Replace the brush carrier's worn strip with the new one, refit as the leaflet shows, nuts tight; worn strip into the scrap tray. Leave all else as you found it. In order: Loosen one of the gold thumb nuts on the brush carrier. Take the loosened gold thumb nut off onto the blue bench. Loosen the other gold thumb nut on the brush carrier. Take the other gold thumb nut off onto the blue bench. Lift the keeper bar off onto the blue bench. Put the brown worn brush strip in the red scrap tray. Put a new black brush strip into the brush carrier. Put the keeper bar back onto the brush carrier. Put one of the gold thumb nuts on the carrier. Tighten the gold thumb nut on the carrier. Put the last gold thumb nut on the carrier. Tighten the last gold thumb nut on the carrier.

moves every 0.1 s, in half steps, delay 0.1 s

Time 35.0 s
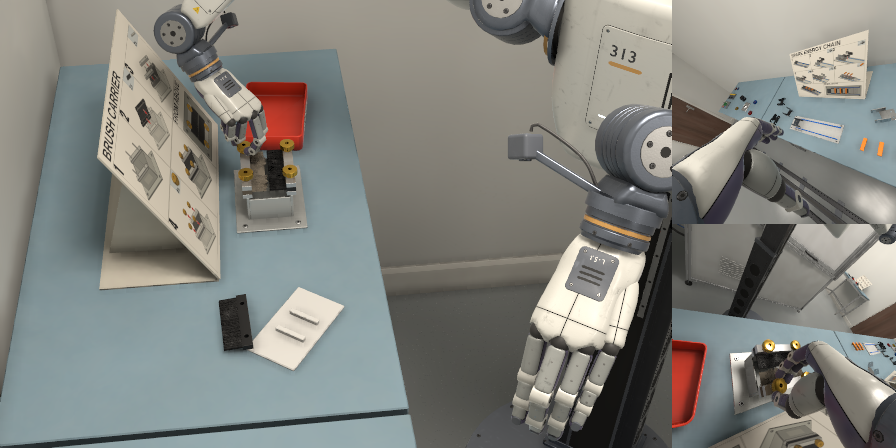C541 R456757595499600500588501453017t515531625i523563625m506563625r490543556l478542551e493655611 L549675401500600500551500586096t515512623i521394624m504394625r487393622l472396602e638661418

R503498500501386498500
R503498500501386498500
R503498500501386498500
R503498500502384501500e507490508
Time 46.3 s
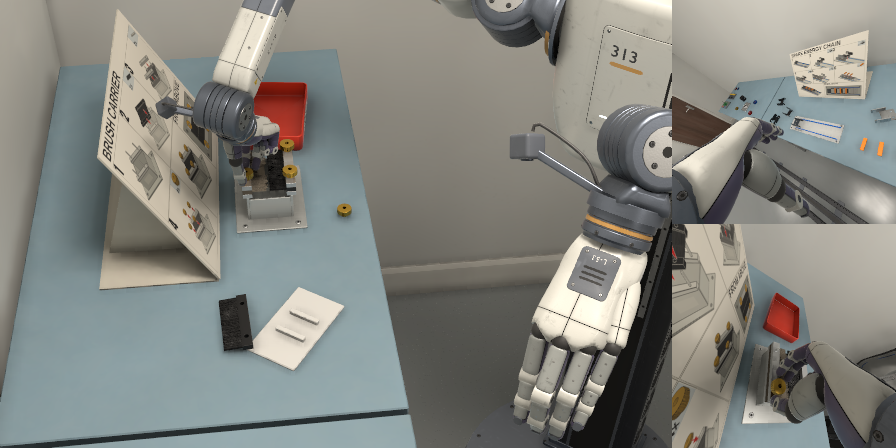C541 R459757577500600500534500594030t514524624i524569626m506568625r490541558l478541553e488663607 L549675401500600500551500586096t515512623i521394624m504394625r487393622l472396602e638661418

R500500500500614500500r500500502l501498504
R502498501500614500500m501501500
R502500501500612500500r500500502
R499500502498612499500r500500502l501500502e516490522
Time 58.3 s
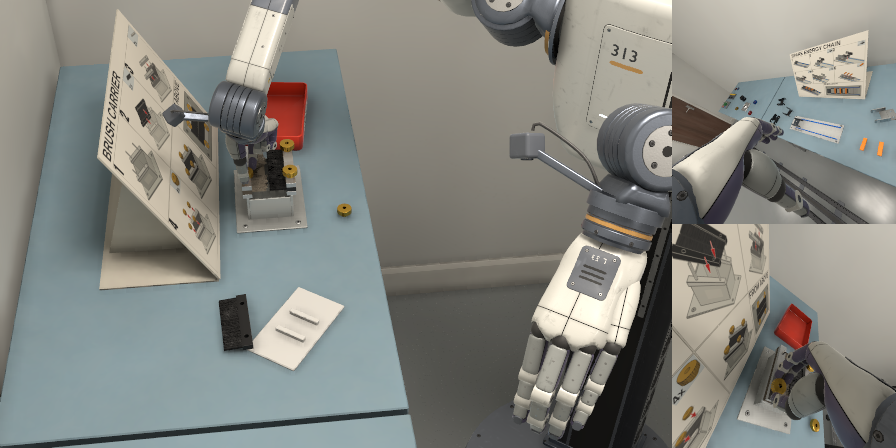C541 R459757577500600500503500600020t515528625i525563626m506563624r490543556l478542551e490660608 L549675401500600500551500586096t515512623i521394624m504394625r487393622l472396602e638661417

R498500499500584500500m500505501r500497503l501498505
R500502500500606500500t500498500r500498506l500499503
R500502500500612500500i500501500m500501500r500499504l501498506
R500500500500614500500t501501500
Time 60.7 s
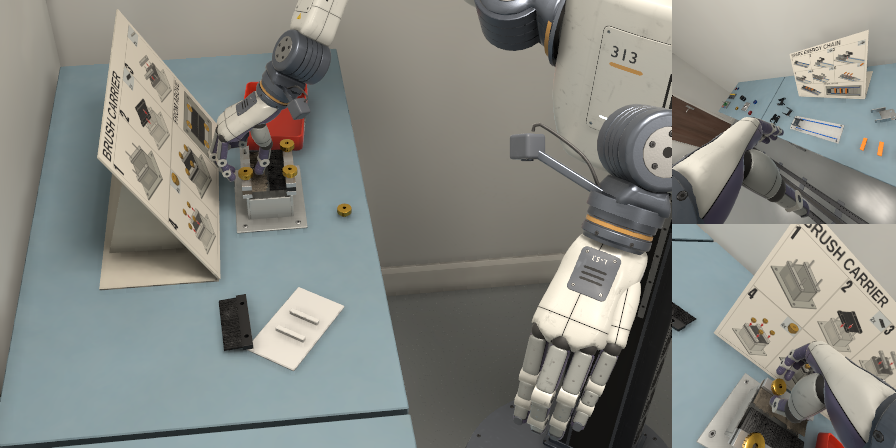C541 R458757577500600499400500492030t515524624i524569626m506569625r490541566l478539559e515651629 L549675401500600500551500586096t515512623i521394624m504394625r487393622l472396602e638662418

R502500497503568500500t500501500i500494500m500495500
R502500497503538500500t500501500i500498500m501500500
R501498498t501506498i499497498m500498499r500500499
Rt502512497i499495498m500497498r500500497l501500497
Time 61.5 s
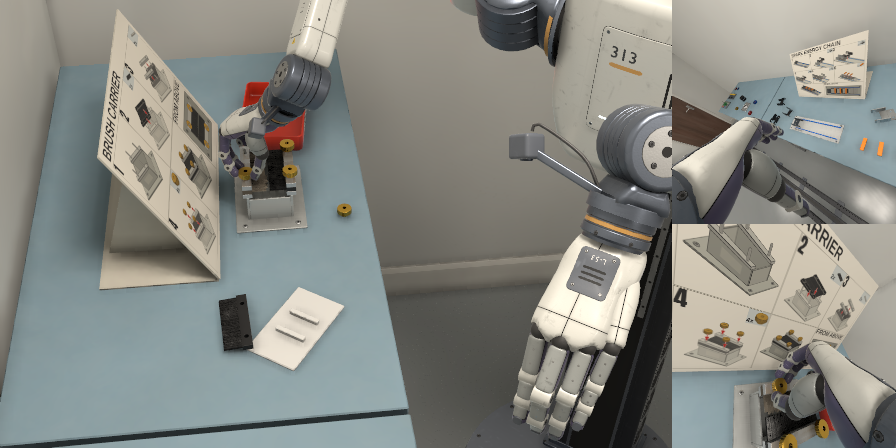C541 R459757577500600500411500546018t515530624i524563626m506563625r490540563l479539557e508658626 L549675401500600500551500586096t515512623i521394624m504394625r487393622l472396602e638662418

R500500500500476500500r500500497l500500498
R500500500500450500500r500500497l500500498
R500500500500418500500
R500498500500394500500r500501497l500501498
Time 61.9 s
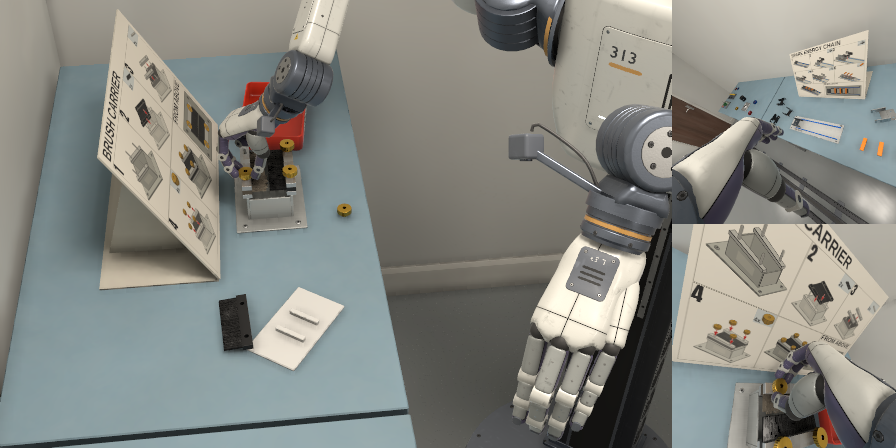C541 R458757577500600500404500529018t515529624i524562625m506563625r491540559l479539554e510656628 L549675401500600500551500586096t515512623i521394624m504394625r487393622l472396602e638662418

R500498500500386500500t501511498
R500500500500386500500t501512497i499494499m500495498
R500500500497386500500t501514496i499493498r499501499l500501499
R500498500498386499500
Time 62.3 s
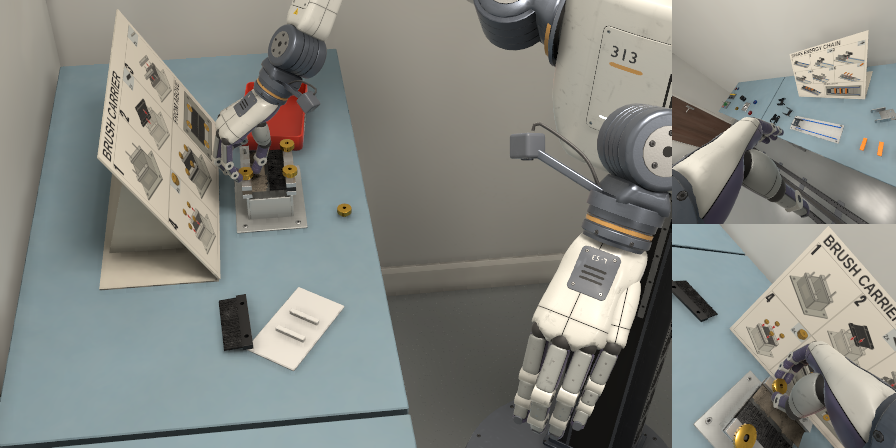C541 R459757577500600501412500453018t515529624i524562625m506563625r491541557l479540552e515646628 L549675401500600500551500586096t515512623i521394624m504394625r487393622l472396602e638662418

R498500499498388499500r499501499l500501499
R498500499500386500500r500502499
R498498499500388500500
R498500499498388499500e448538469
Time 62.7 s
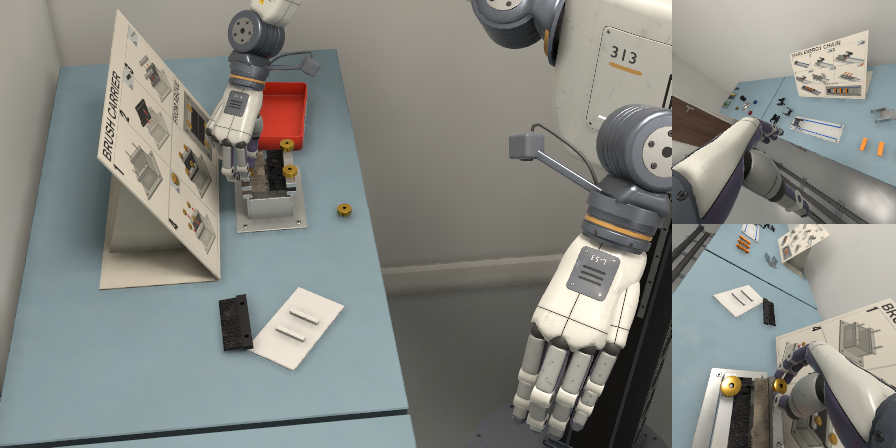C541 R459757577500600500465500406017t515530624i524561625m506563625r490542556l478541551e508645622 L549675401500600500551500586096t515512623i521394624m504394625r487393622l472396602e638662418

R500500497498386499500
R500498497500386500500
R500500497501386498500
R500500497501386498500
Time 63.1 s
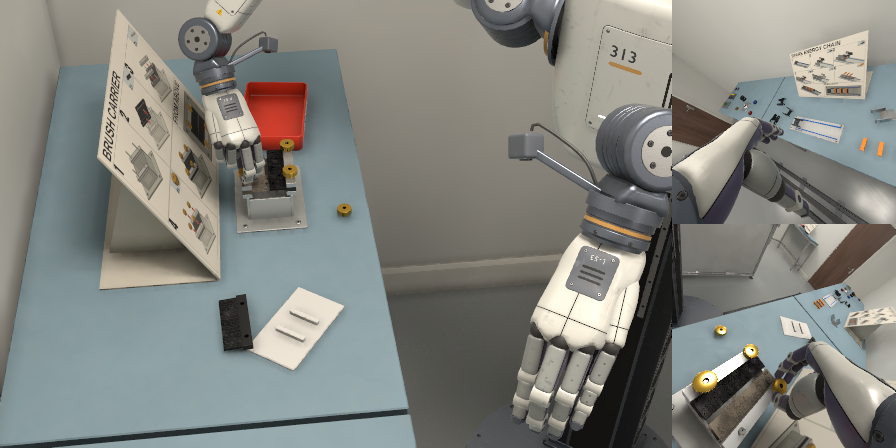C541 R459757577499600499544500410017t515530624i525562625m506563625r490543556l478541551e497653616 L549675401500600500551500586096t515512623i521394624m504394625r487393622l472396602e638661418

R500500497500388500500
R501500498500386500500
R501500498502386501500
R501500498502386501500
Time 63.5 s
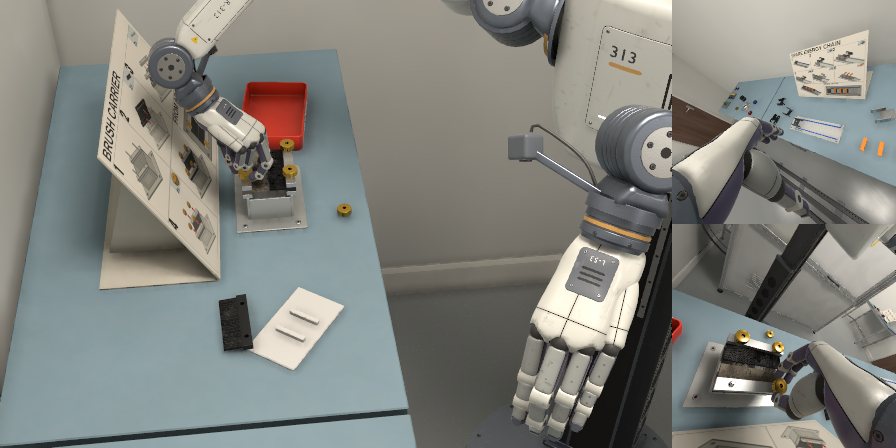C541 R458757577500600499598500480017t515530624i525562625m506563625r490543556l478541551e490660608 L549675401500600500551500586096t515512623i521394624m504394625r487393622l472396602e638661418

R501498498502388501500
R500498497501386498500e495516496
R501500498501386498500
R501500498500386500500
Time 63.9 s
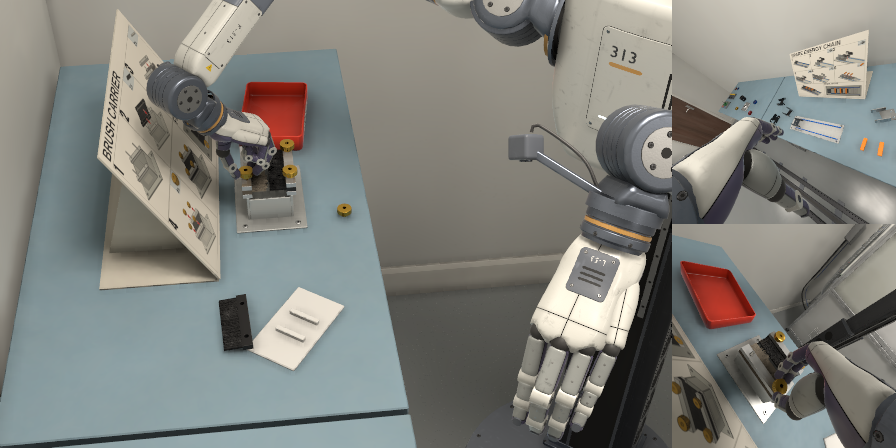C541 R458756577500600500587500550017t514530624i525561625m506563625r490543556l478541551e487663606 L549675401500600500551500586096t515512623i521394624m504394625r487393622l472396602e638661418

R501500498500386503500
R502498497502402501500
R501496498500432500500
R501496498500462500500
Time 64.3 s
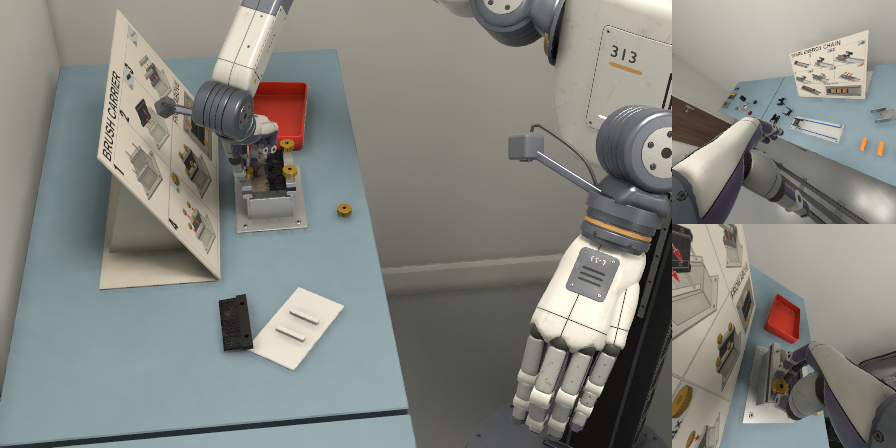C541 R458757577500600500524500597017t514530624i525561625m506563625r490543556l478541551e489661607 L549675401500600500551500586096t515512623i521394624m504394625r487393622l472396602e638661418

hold
R501500498500496500500
hold
hold
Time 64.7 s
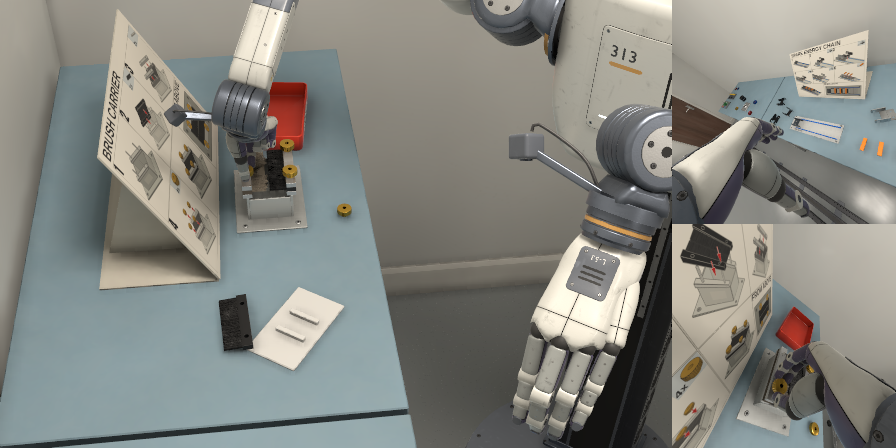C541 R459756577500600501499499600017t514530624i525561625m506563625r490543556l478541551e490659608 L549675401500600500551500586096t515512623i521394624m504394625r487393622l472396602e638661418

R500486500
R503474500500506500500
R519470491499526502500
R535474483499550502500
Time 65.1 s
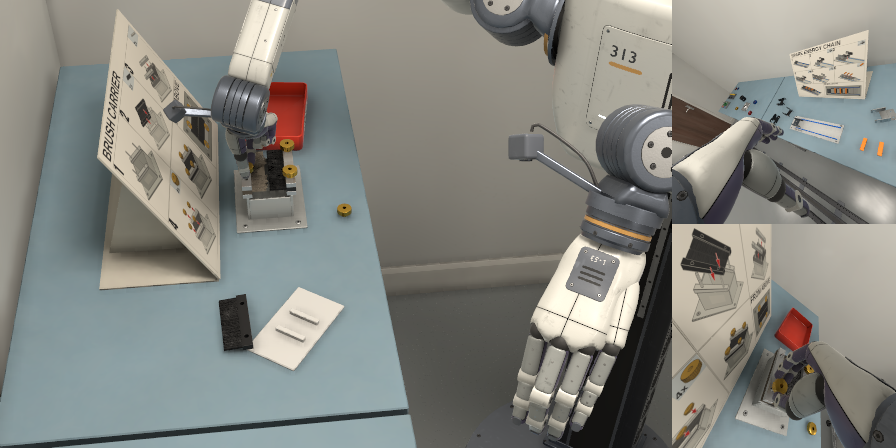C541 R459753577500600501500499600017t514530624i525561625m506563625r490543556l478541551e491658609 L549675401500600500551500586096t515512623i521394624m504394625r487393622l472396602e638661418

R549484477500570500500
R556496472498584499500
R561504471498590499500
R564510470500590497500
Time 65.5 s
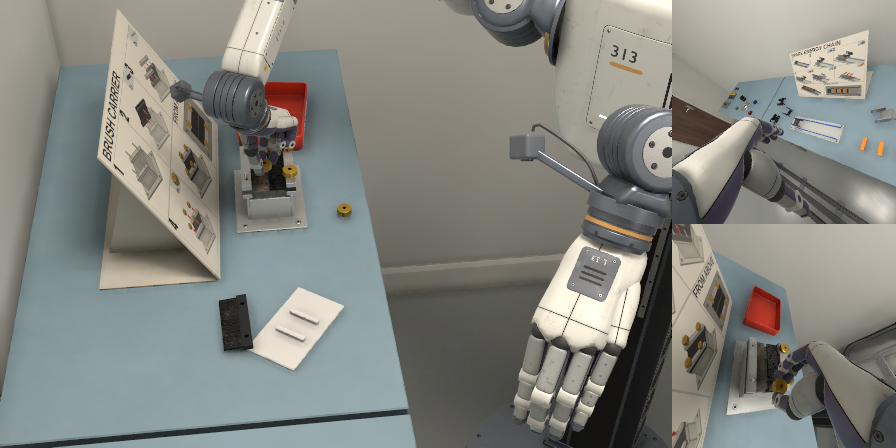C541 R468750572499600500545501589017t514530624i525561625m506563625r490543556l478541551e490659609 L549675401500600500551500586096t515512623i521394624m504394625r487393622l472396602e638661417

R564516470501592498500
R564520470500592500500e511494513
R563526472498590499500e516492519
R561534471498588499500
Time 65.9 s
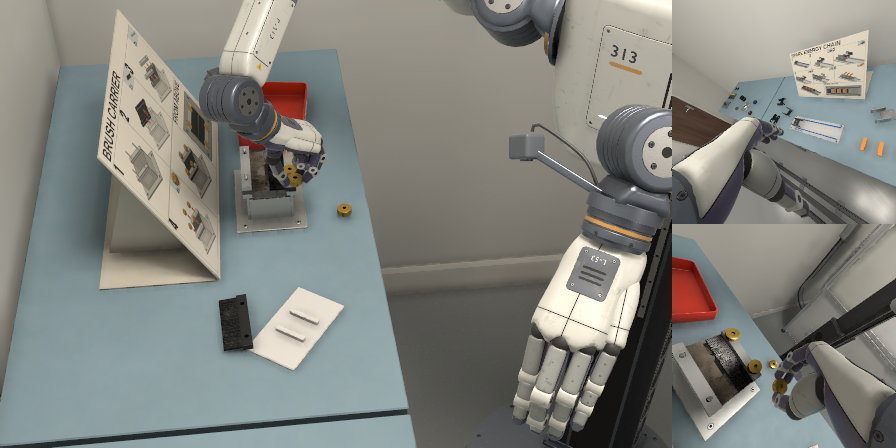C541 R480752567499600501586500551017t514530624i525561625m506563625r490543556l478541551e491659610 L549675401500600500551500586096t515512623i521394624m504394625r487393622l472396602e638661418

R559546474498586499500t503513496i498494498m500494497
R556558474498580499500
R541570481499562502500
R527576487499542502500
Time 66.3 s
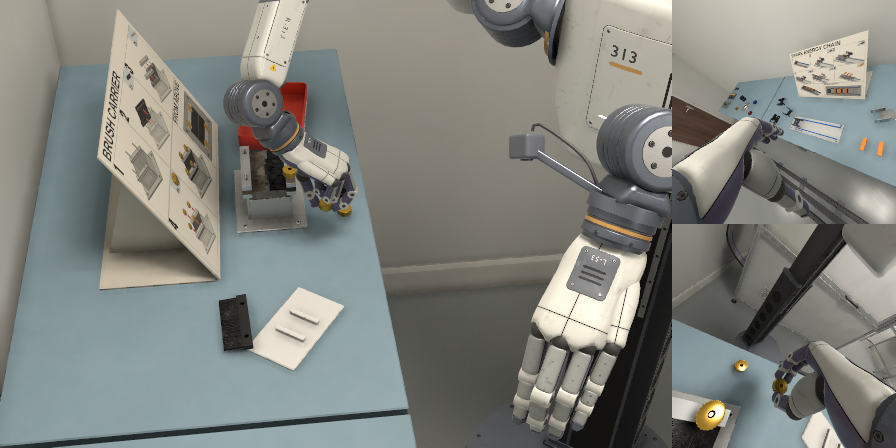C541 R494762560500600501599500485017t514530624i524562625m506563624r490543556l478541551e493657612 L549675401500600500551500586096t515512623i521394624m504394625r487393622l472396602e638661418

R514564495
R506544499498508499500
R502524501
R500514500t502510498i499495499m500496499
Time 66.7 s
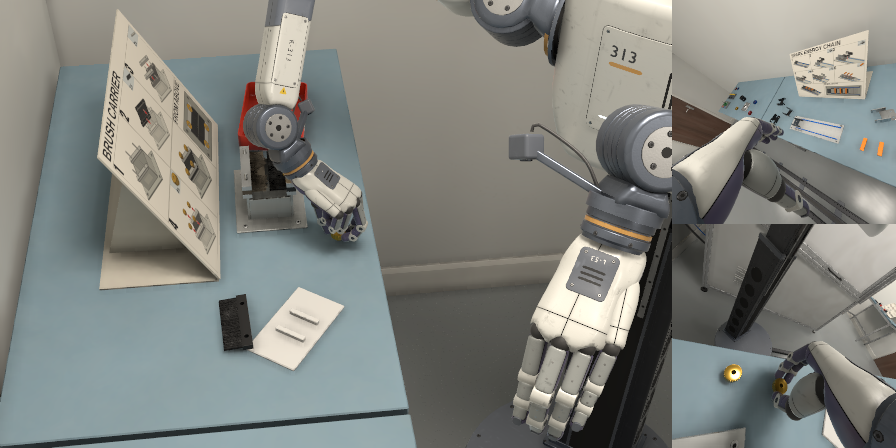C541 R497775559500600500594500466017t515530624i524562625m506563624r490543556l478541551e489662608 L549675401500600500551500586096t515512623i521394624m504394625r487393622l472396602e638661418

R500506500t501503500i500498500m500499500
R500504500t500499500i500501500m500501500
Rt500497500i500503500m500503500
R500500500t500496499i500505499m500505499
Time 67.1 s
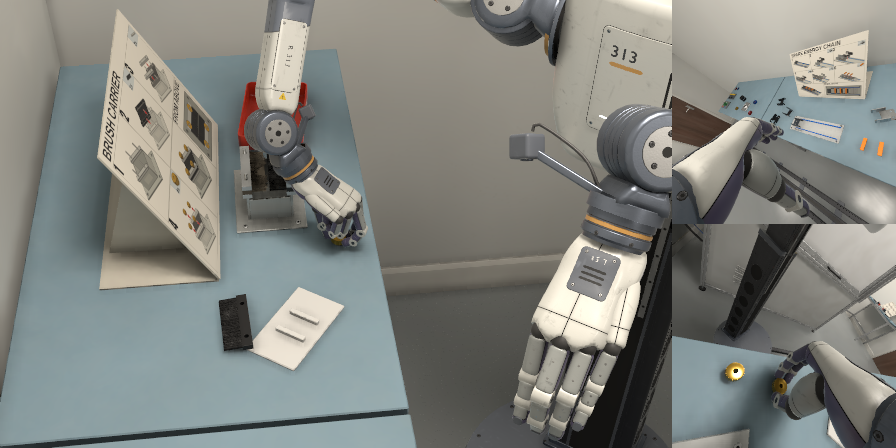C541 R497777559500600500594500466020t515529624i524563626m506564625r490543556l478541551e489663608 L549675401500600500551500586096t515512623i521394624m504394625r487393622l472396602e638661418

Ri500504500m500504500
Ri500504500r500499502l500499501
R500498500t500498501m500501501r500496504l501497503
R500490500t500499501m500501501r500499505l501498505
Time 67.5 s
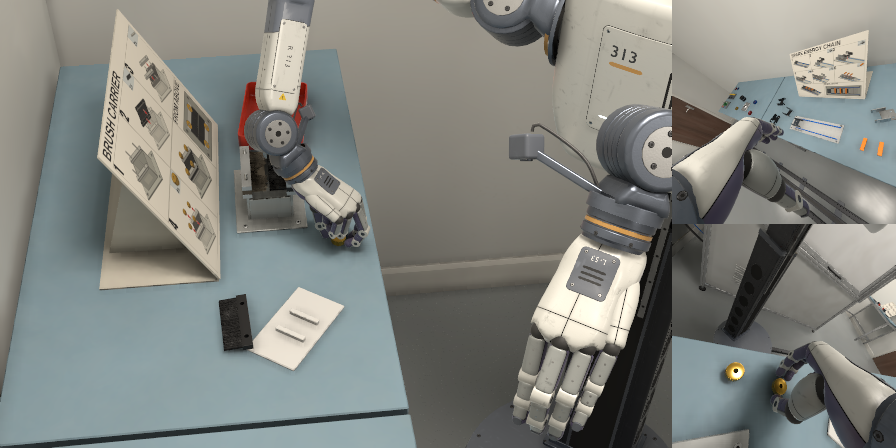C541 R497777559500600500594500466028t515525624i524568625m506568624r490543556l478541551e489663608 L549675401500600500551500586096t515512623i521394624m504394625r487393622l472396602e638661418

R499478502i500499500r500498509l501499508
R495456504500498500500t500501500i500499500m500499500r500500507l500501505
R490434507500496500500m500499500
R471420519500490500500l500500501e532462531
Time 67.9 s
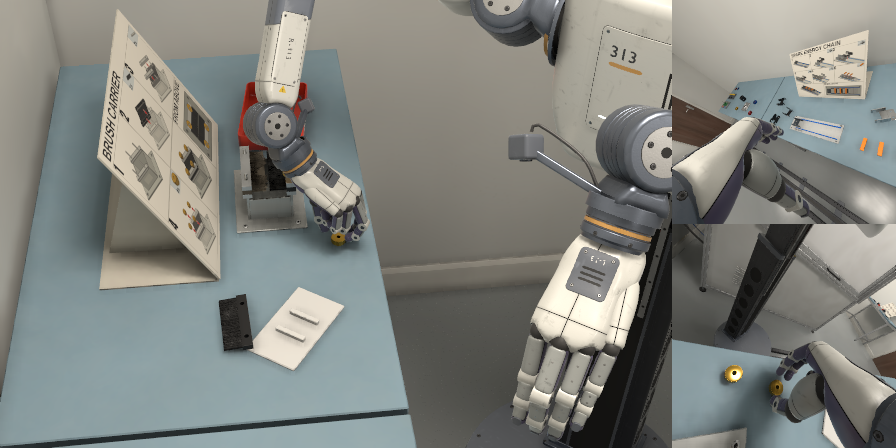C541 R497774559500600500594500466030t515524624i524568625m506569625r490540563l479539558e491660609 L549675401500600500551500586096t515512623i521394624m504394625r487393622l472396602e638661418

R453416533500484500500e533466529
R435430544500478500500e525478521
R422444552500474500500
R413462558500472500500
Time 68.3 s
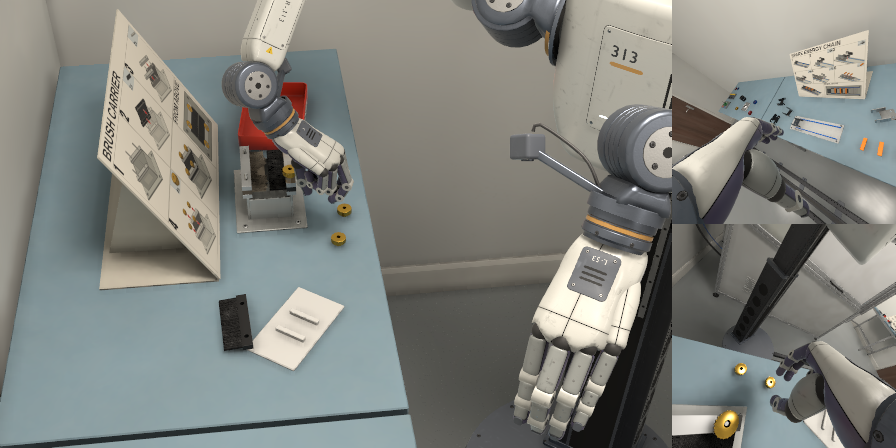C541 R490757564500600500597500474028t515525624i524568625m506568625r490540566l479539559e497653615 L549675401500600500551500586096t515512623i521394624m504394625r487393622l472396602e638662418

R409474560501470498500
R411490561503470500500
R411506561502470501500
R424526553502474501500
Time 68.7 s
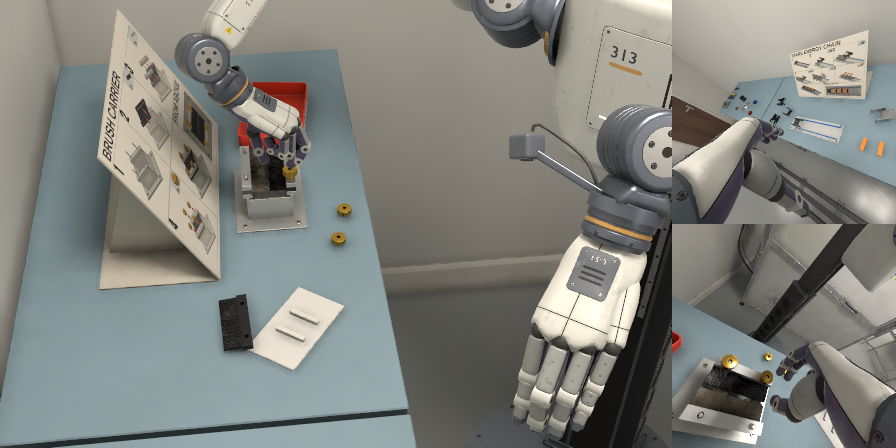C541 R470749577500600500600500497028t515525624i524568625m506568625r490540566l479539560e496654614 L549675401500600500551500586096t515512623i521394624m504394625r487393622l472396602e638662418

R440542540500478500500
R466546522
R487542508502494501500
R499528502
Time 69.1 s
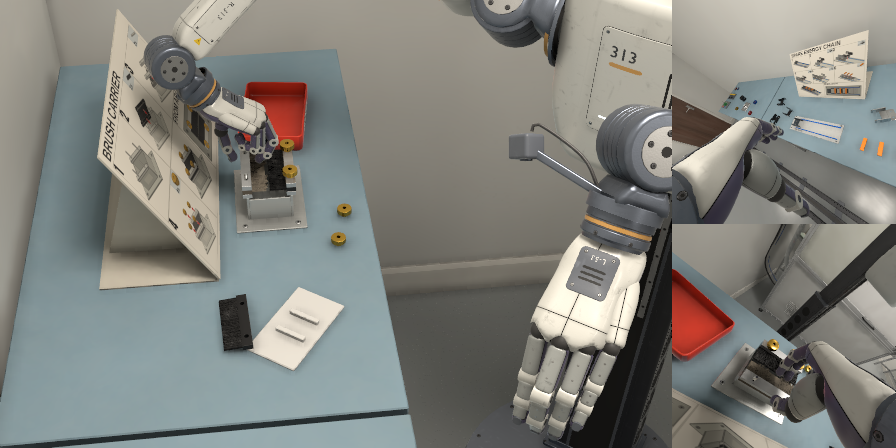C541 R458756586500600499599500511028t515525624i524568625m506568625r490540566l479539560e490660609 L549675401500600500551500586096t515512623i521394624m504394625r487393622l472396602e638662418

R503516500t500506500i500494500m500494500
R500508500t500503500i500498500m500499500
R500506500t501507499i499497499m500497499r500500499l500500499
Rt500504500i500495500m500495500r500499500l501500500
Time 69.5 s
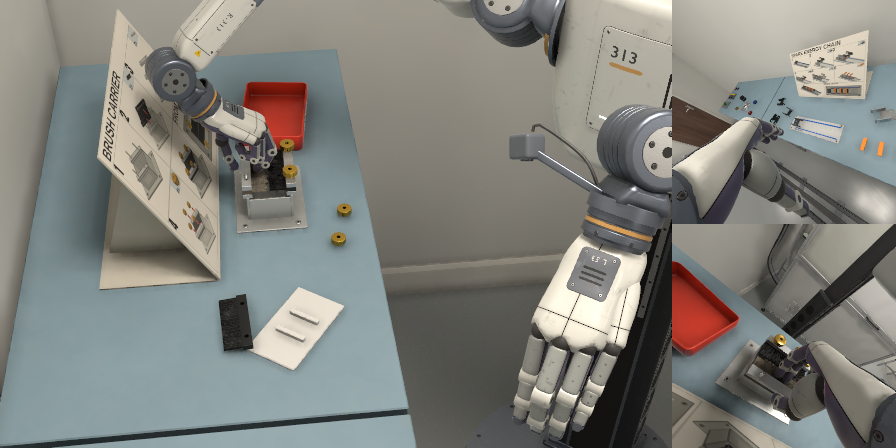C541 R458760586500600500599500512022t515528624i524564625m506565625r490540566l479539560e489662607 L549675401500600500551500586096t515512623i521394624m504394625r487393622l472396602e638662418

Rt500504500i500496500m500495500r500499500
Rm500496500r500500501l500500501
Rt500504500i500496500m500496500
R500498500t500503499i499498499m500498499r500501499
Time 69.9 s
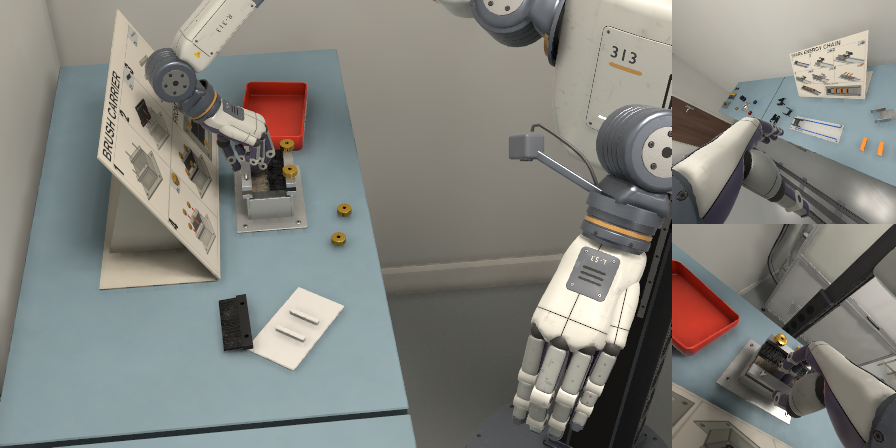C541 R458761586500600500599500512015t515532624i524561625m506561625r490540566l479539560e489662607 L549675401500600500551500586096t515512623i521394624m504394625r487393622l472396602e638662418

R500494500t501509497i499496498m500496498r500500497l500500498
R498488499t501514495i499494498m499494497l501500497
R500482500r500500497
R500476500r500500497l501501497
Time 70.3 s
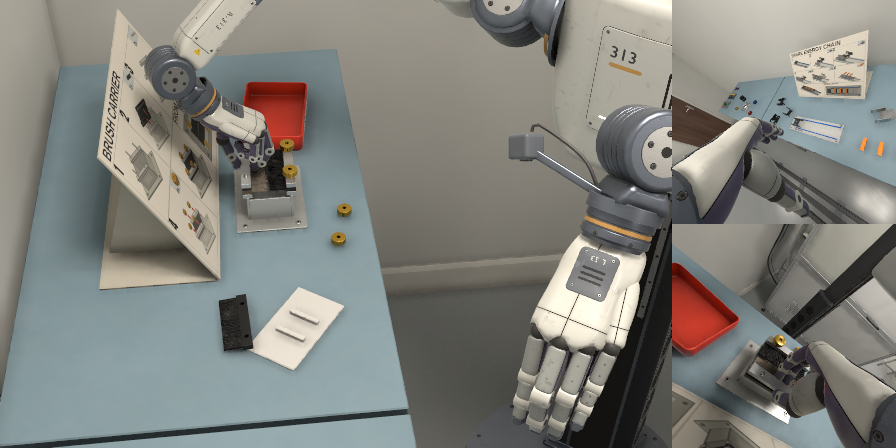C541 R458760586499600500599501512012t515533624i524560625m506560625r490540564l479539558e489662608 L549675401500600500551500586096t515512623i521394624m504394625r487393622l472396602e638662418

R500470500i499493498r500500497
R504468498500502500500r500500497l500500498
R527464487500506500500r500500497l500500498e521480523
R555462476500510500500
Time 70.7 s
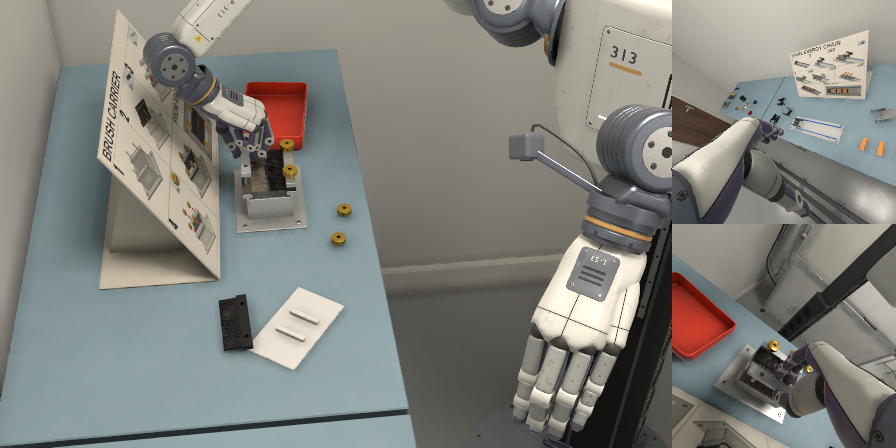C541 R458754586499600500599501512011t515534624i524560625m506560625r490540561l479540555e491659609 L549675401500600500551500586096t515512623i521394624m504394625r487393622l472396602e638662418

R584472463500514500500r500501497l500501498
R605490456501518498500
R611512450500520497500
R607530452498520499500r499501499l500501498e514488511
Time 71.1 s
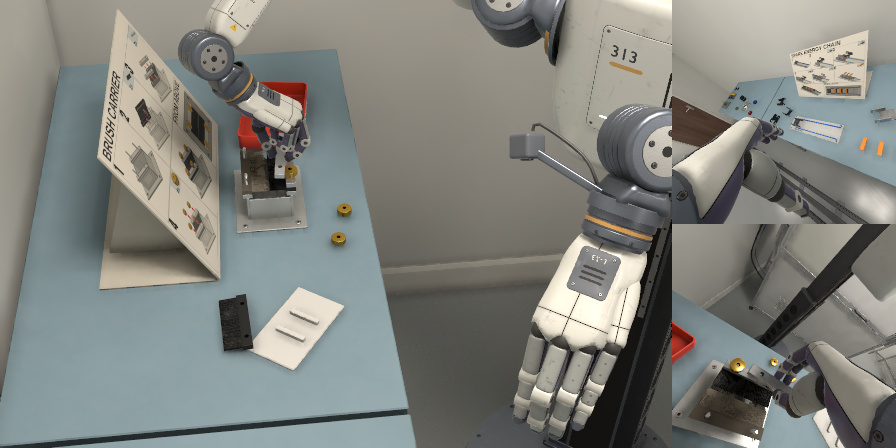C541 R476749578499600501600501501011t515534624i524560625m506560625r491541557l479541553e497652615 L549675401500600500551500586096t515512623i521394624m504394625r487393622l472396602e638661418

R599552456498518499500e502504504
R586570461498516499500
R560582472498512499500r500501499
R533584485
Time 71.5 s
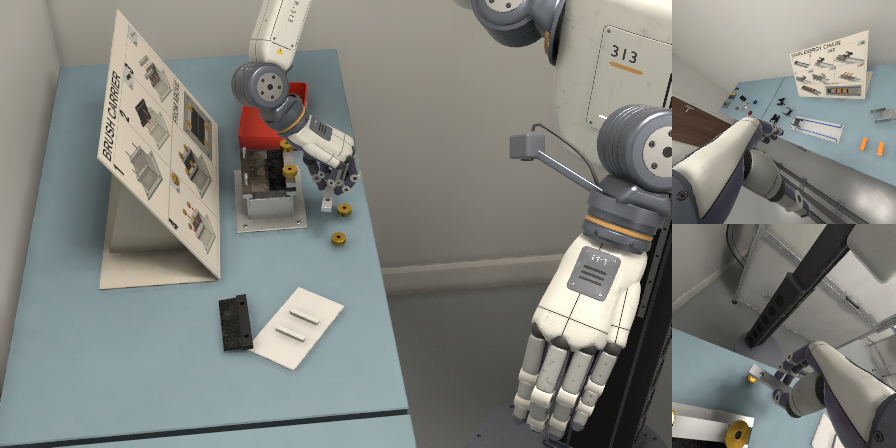C541 R494758570499600500599501490011t515534624i524560625m506560625r490542557l478542551e497652616 L549675401500600500551500586096t515512623i521394624m504394625r487393622l472396602e638661418

R515566493
R506542499
R500522500500502500500
R502512501t501509497i499495498m500495498r500501500
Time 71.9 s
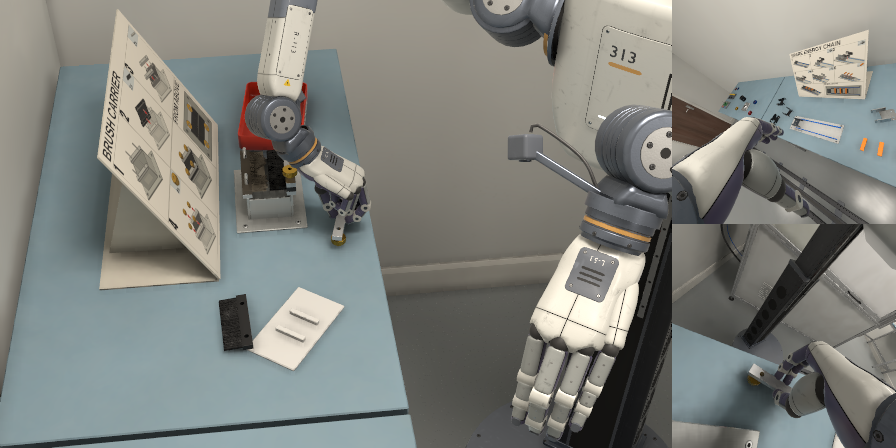C541 R499773568500600500599500487011t515534624i524560625m506560625r490542556l478542551e492659611 L548675401500600500551500586096t515512623i521394624m504394625r487393622l472396602e638661418

R499506502500500500500t500503499i500498499m500498499r500501500
R500504500t500499500i500501500m500501500r500499500
Rt500497500i500504500m500504500r500499500
R500500500t500496500i500506500m500505500
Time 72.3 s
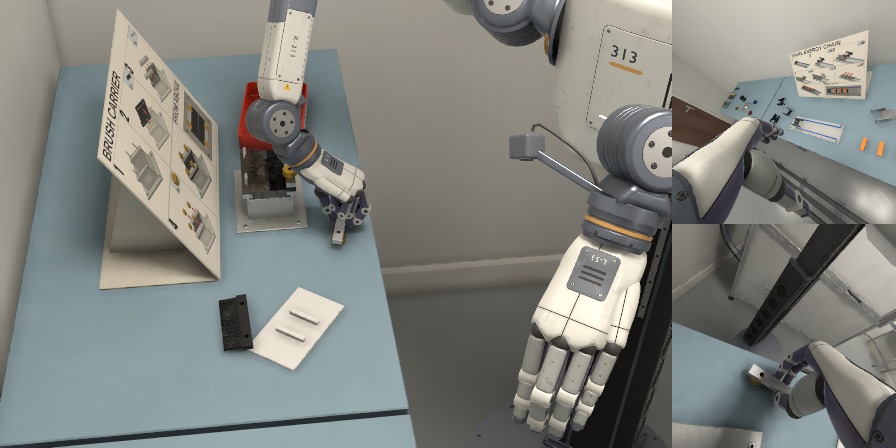C541 R499774568500600500599500486014t515532624i524561625m506561625r490542556l478542551e491660610 L549675401500600500551500586096t515512623i521394624m504394625r487393622l472396602e638661418

Rt500493500i500507500m500507500r500499504l500500503
Rt500495500m500505500l500499503
Rr500499507l501498506
R500498500l500499504
